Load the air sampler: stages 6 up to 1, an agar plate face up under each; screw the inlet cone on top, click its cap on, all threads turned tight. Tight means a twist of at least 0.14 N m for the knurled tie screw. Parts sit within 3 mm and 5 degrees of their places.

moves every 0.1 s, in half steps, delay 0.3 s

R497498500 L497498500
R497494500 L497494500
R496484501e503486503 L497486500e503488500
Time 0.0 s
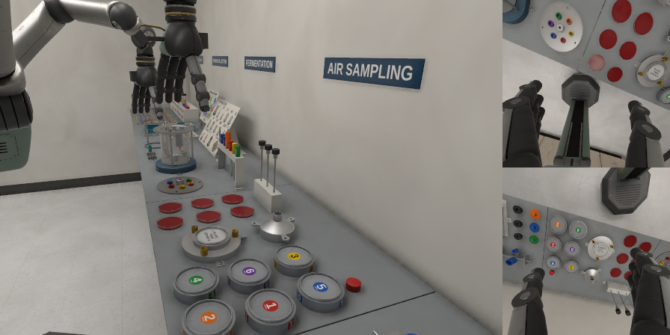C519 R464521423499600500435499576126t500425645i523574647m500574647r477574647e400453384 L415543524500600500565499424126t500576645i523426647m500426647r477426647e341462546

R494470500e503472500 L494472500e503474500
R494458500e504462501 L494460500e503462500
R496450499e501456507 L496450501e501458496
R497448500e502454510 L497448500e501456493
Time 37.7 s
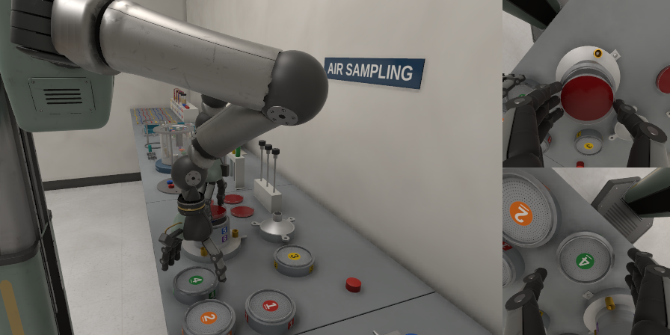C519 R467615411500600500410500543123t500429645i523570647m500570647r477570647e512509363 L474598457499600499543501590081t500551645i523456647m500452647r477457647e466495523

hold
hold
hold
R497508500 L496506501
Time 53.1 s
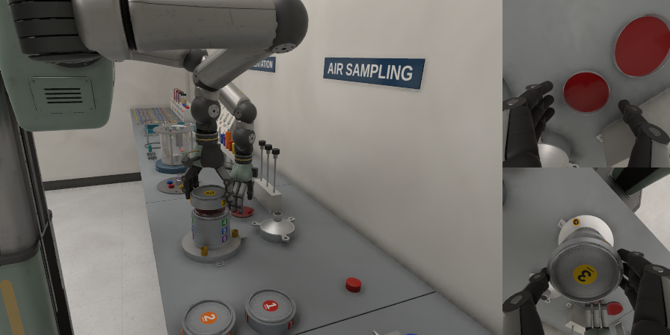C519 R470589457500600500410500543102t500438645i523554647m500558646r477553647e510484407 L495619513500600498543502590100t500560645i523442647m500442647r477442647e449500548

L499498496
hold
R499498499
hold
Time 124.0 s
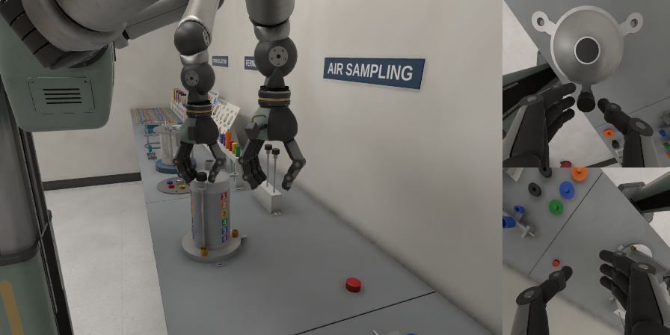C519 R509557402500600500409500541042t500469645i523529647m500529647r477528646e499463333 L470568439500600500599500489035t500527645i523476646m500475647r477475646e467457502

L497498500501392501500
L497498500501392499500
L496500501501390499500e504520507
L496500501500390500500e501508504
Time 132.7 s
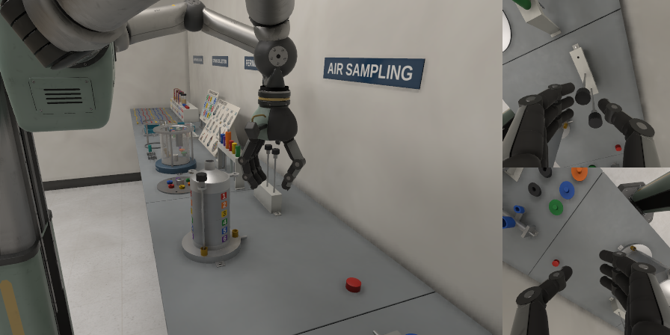C519 R509557402500600500409500541042t500469645i523529647m500529647r477528646e499463333 L518568532500600500600500491036t500527644i523474647m500473647r477474646e449467544

Lt500490500i500510500m500511500r500510500
Lt500496500i500505500m500505500r500504500
L497498500t500501500i500505500m500500499r500504500
Lt500496498i500502499m500505498
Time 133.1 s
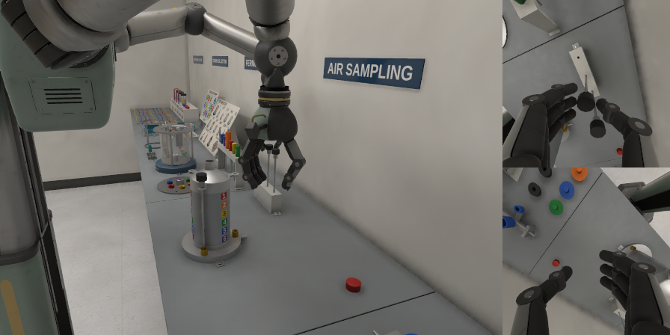C519 R509557402500600500409500541042t500469645i523529647m500529647r477528646e499463333 L517572532500600500600500491026t500523645i523480647m500479647r477479646e450470545

Lt500486495i500507498m500510497r500506498
Lt500477490i500510496m500514496r500510496
L497496500t500477490i500510496m500515495r500509496
L497482500t500485494i500504498m500514496r500504499
L499464499t500490497i500499501m500514496r500499501
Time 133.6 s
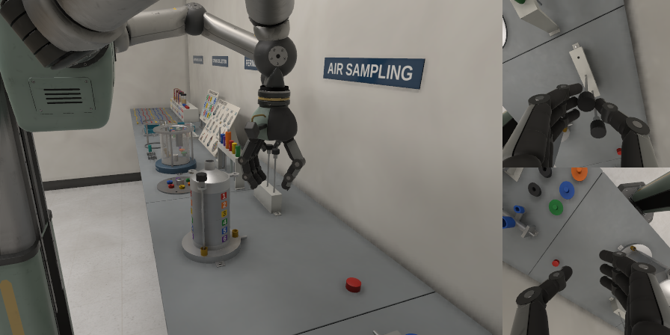C519 R509557402500600500409500541042t500469645i523529647m500529647r477528646e499463333 L517572532500600500600500491022t500520644i523486646m500481647r477485646e450470545

L499438499t500493498i500497502m500514497r500497502e493462493
L496414499t500495498m500513497r500497501
L493404487500506500500t500495498i500497501m500512497r500497501
L487410470500514500500t500496498r500497501
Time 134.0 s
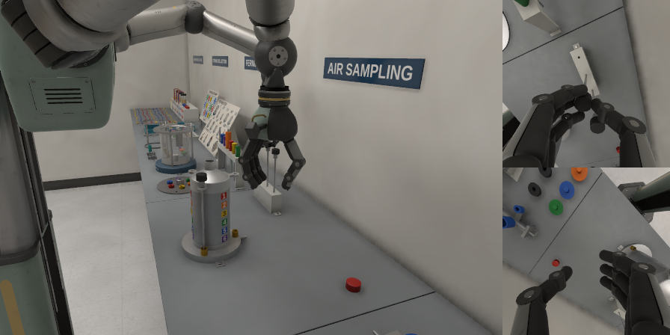C519 R509557402500600500409500541042t500469645i523529647m500529647r477528646e499463333 L517569532500600500600500491020t500516643i523492644m500477648r477492643e449468545

L477422449500526500500m500511497
L468432430500536500500t500497499
L465438421499538501500i500499500m500512496
L467440420499538501500r500499500
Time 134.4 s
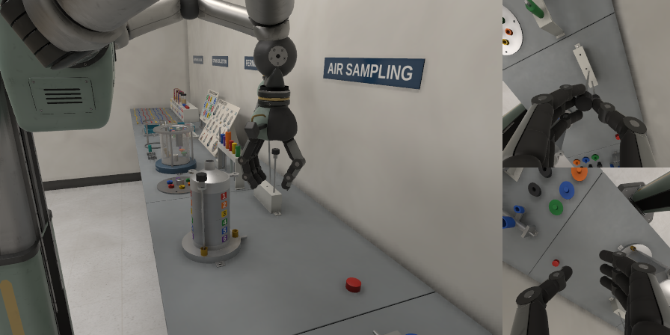C519 R509557402500600500409500541042t500469645i523529647m500529647r477528646e499463333 L516550529500600500599500486021t500517644i523489645m500478648r477488645e446456543

L465438421500540500500m500510497
L464438423500538500500e488444463
L465438421499538501500e485436455
L465438421499538501500e487448456
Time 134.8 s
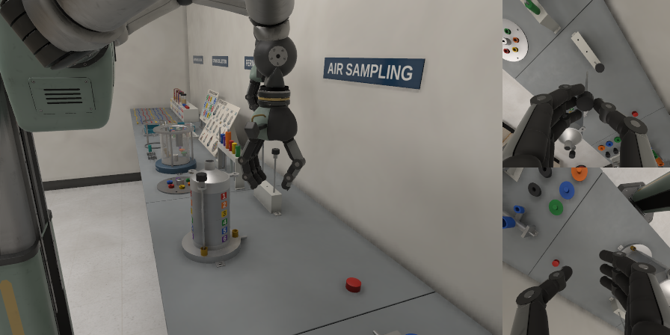C519 R509557402500600500409500541042t500469645i523529647m500529647r477528646e499463333 L509536512500600500591500459021t500519644i523488645m500480647r477487645e442446540

L467440423499538501500e490460462
L467440423499538501500
L465446421499536501500
L461454417500534500500
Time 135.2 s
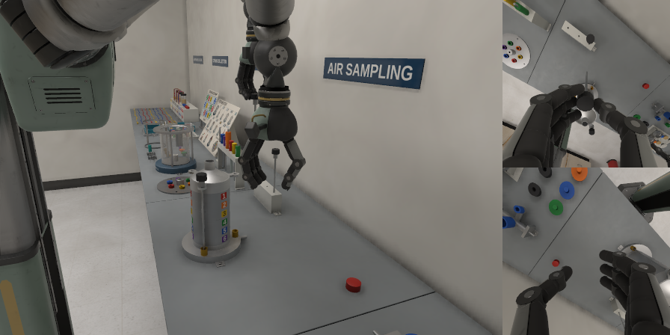C519 R509557402500600500409500541042t500469645i523529647m500529647r477528646e499463333 L502522494500600500575500434021t500519645i523488645m500480647r477486645e438434532

L461470417499522499500
L464488423
L472502442499500501500
L483512466
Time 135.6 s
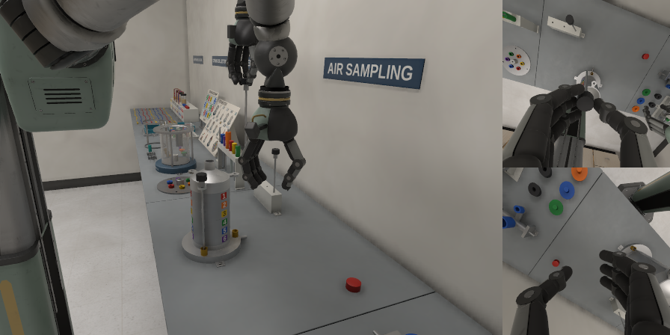C519 R509557402500600500409500541042t500469645i523529647m500529647r477528646e499463333 L495511476500600501553501415021t500519645i523488645m500480647r477486645e436426524

L491518486
L496520499
L496516501
L496512501
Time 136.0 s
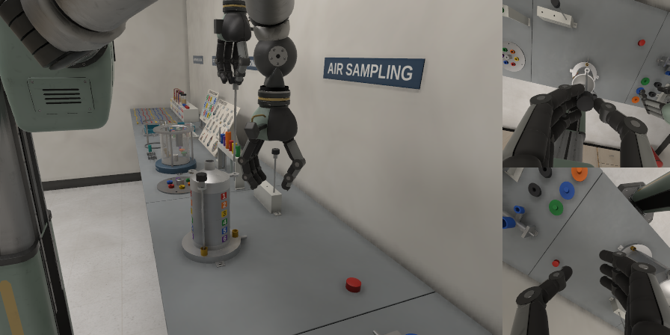C519 R509557402500600500409500541042t500469645i523529647m500529647r477528646e499463333 L489511463500600500551500414021t500519645i523488645m500480647r477486645e439426519

L496506501
hold
hold
hold
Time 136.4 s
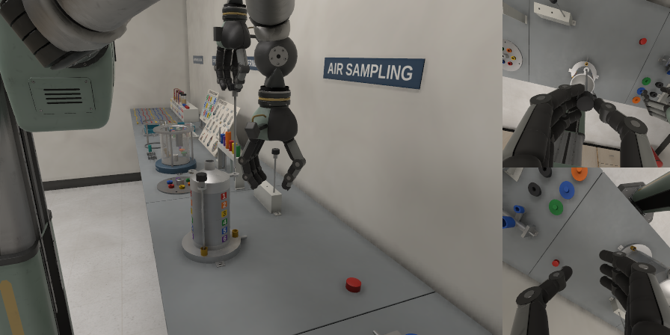C519 R509557402500600500409500541042t500469645i523529647m500529647r477528646e499463333 L489515463500600500551500414021t500519645i523488645m500480647r477486645e441427519

hold
hold
hold
L496498504
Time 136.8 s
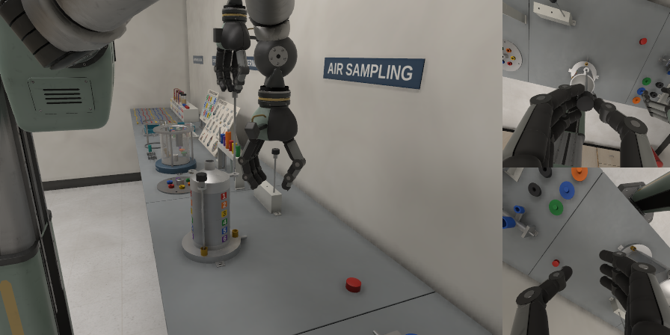C519 R509557402500600500409500541042t500469645i523529647m500529647r477528646e499463333 L489515463500600500551500414021t500519645i523488645m500480647r477486645e441428520

hold
L496498501
hold
L497500500
L497502500501500499500
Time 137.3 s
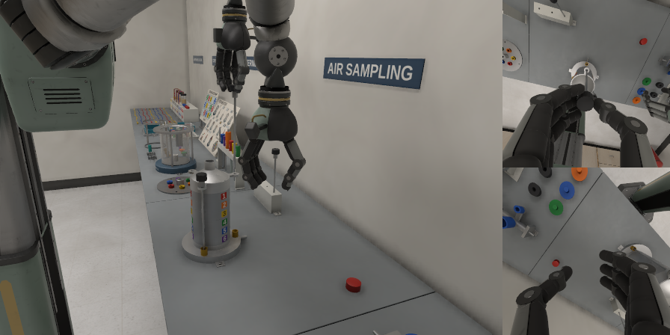C519 R509557402500600500409500541042t500469645i523529647m500529647r477528646e499463333 L489515463500600500551500414021t500519645i523488645m500480647r477486645e441428520

L497506500504500499500
L497508500
L497508500
L496510501
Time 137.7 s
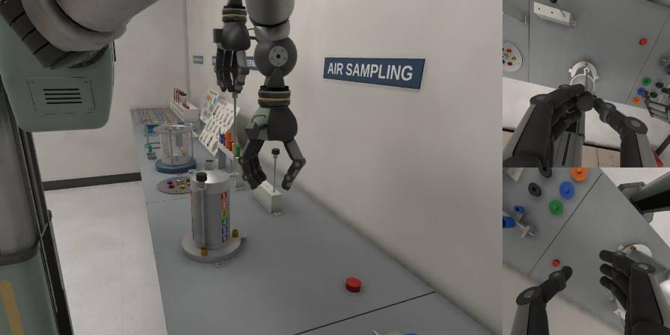C519 R509557402500600500409500541042t500469645i523529647m500529647r477528646e499463333 L489515463500600500551500414021t500519645i523488645m500480647r477486645e441428520

L497510503
L497510503
L497508500
L497506500
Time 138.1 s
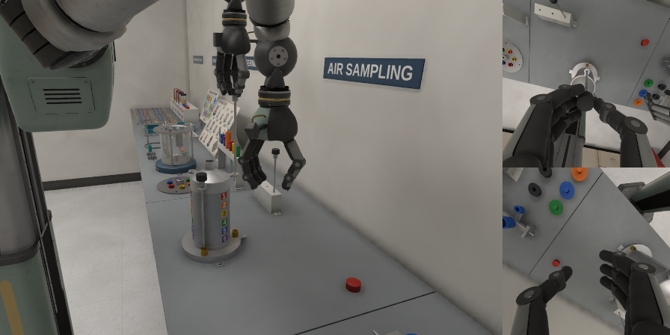C519 R509557402500600500409500542042t500469645i523529647m500529647r477528646e499463333 L489518462500600502551502414021t500519645i523488645m500480647r477486645e442428519

hold
L496500501
hold
hold
